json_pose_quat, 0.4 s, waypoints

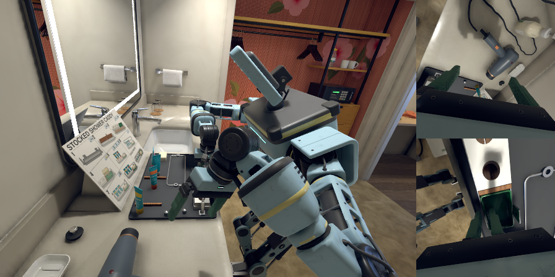R 365 -45 41, 0 0 -100, 100 -6 0, 18. L 461 357 207, 41 0 -91, 85 37 38, 110. Base. Camera 509 704 567, -17 -90 -41, -99 15 8
{"right": {"position": [0.365, -0.045, 0.041], "rotation": [0.002, -0.727, -0.686, 0.000], "gripper": 0.018}, "left": {"position": [0.461, 0.357, 0.207], "rotation": [0.174, 0.549, 0.809, 0.116], "gripper": 0.110}, "base": [0.000, 0.000, 0.000]}

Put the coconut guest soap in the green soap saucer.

{"right": {"position": [0.365, -0.045, 0.057]}}
